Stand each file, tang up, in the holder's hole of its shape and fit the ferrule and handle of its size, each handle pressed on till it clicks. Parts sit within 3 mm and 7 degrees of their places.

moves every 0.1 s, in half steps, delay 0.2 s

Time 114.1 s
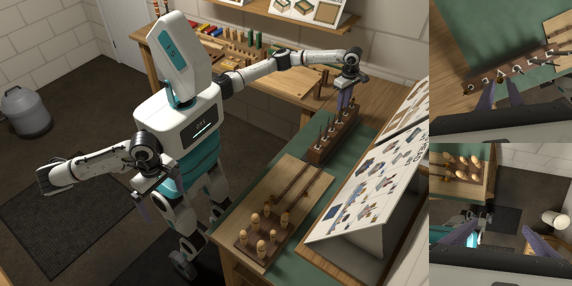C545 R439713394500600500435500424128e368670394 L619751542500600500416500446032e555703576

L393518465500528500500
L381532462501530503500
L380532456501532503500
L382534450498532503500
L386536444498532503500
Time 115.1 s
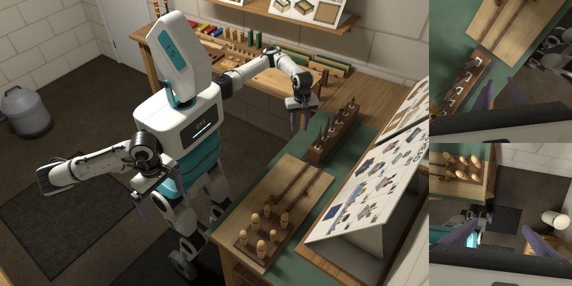C545 R439713394500600500435500424128e369670394 L563763515501600500400501499042e548707587

L414538405499532504500
L422538400498532503500e546498394
L427536396499534502500
L436534390499534502500
L441536386499532502500
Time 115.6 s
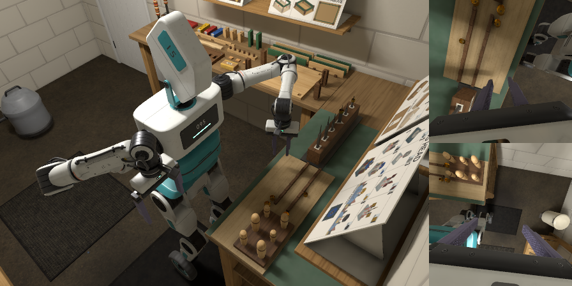C545 R439713394500600500435500424128e369671394 L541773488501600501404501529042e562706560

L450536383497532501500
L457534380497532501500
L464532385497530501500e482512380
L468530392497526501500e474512394
L477522415497522501500e475512421
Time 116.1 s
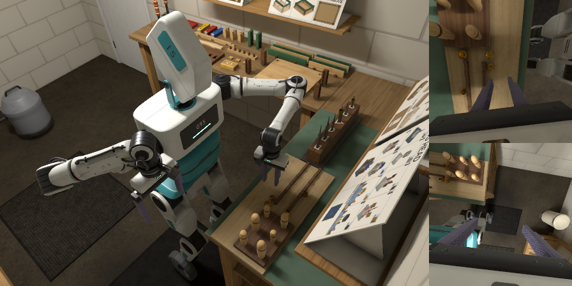C545 R439713394500600500435500424128e369671395 L529782457500600501417500556042e562710523

L484516441497516501500e481508449
L492510468
hold
L501500498
hold
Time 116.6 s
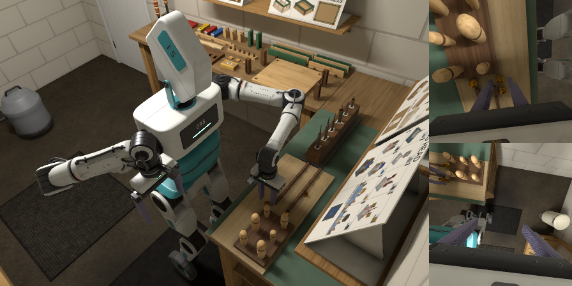C545 R439713394500600500435500424128e368670394 L525786443500600500424500565042e558712510

hold
L501518498
L501534498
L500538500
L502530501
